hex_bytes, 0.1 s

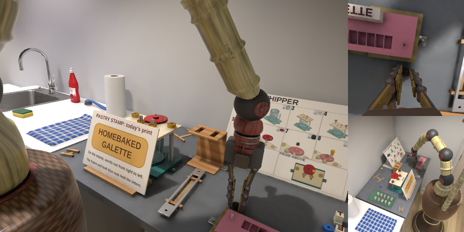R 186 420 511, -1 100 0, -91 -1 41, 17. Base. Camera 448, 1 33 95, 100 -3 0

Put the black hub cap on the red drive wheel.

8007FF7BE800800800FFC800800800
